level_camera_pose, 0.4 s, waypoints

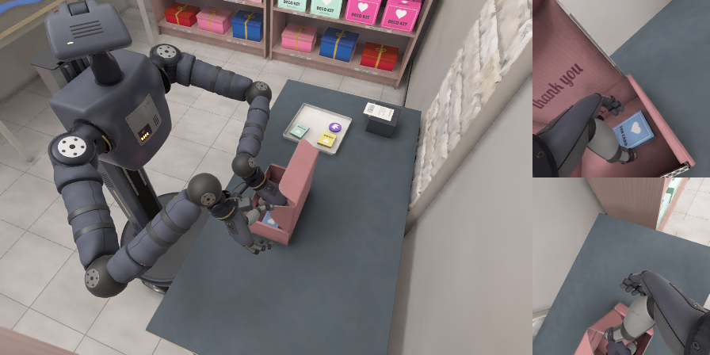R 14 736 399, 68 56 47, -4 67 -74, 81, tips 15 -1 124, 21 95 125, 4 95 125, -13 94 122, -28 95 107. L 35 945 559, 2 100 -1, -93 3 37, 73, tips 15 -3 124, 24 -91 125, 6 -90 126, -10 -40 66, -22 -39 59. Base. Camera 987, 1 80 60, 100 -1 0
R504684350568556547496567426081t500500500i500500500m500500500r500500500l500500500 L509736390502600499407503537073t500500500i500500500m500500500r500500500l500500500 B500500500

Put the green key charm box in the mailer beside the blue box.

R503684350568556548497567426080i500499500r499499500 L509724390502600499407502537074i500500501
